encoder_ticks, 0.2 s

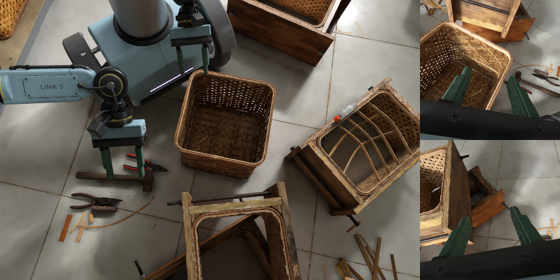R joints 34 44 -77 109 -11 -87 -78, 453 -270 499, 72 -39 -57, -48 -88 0, 61. L joints 9 32 -82 112 -39 -57 -104, 276 26 425, 73 -35 -59, -43 -90 1, 55. Torso joints 7. Camera 656 -173 1179, -23 16 -96, 54 84 1
2437,2546,1175,3293,1923,1058,1165,61,2152,2410,1119,3318,1608,1402,863,55,7

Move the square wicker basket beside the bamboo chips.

done
